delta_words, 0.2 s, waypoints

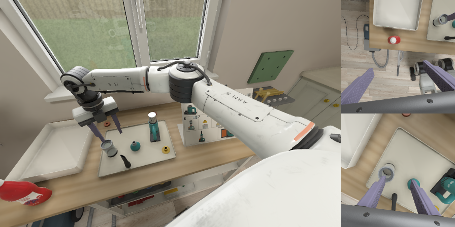R -262 410 304, -1 100 1, 79 0 61, 64. L -455 201 42, 0 100 0, 88 0 48, 128. Base. Head -28 43. Camera 1210, 0 68 73, 100 0 0

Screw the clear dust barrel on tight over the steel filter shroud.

R left 24 down 15 near 16 ccw 1 tipright 1 L right 0 tipaway 0 B500500500
